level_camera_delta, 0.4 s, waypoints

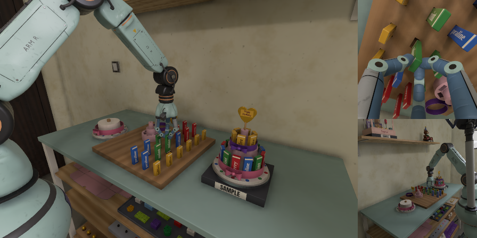R -52 329 696, -1 100 0, -82 0 57, 6, tips 0 -15 146, 6 8 143, -6 7 143. Base. Camera 1286, 0 34 94, 100 0 0

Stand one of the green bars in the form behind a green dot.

R451418543500501500494t500518489i492486492m508486492 B500500500
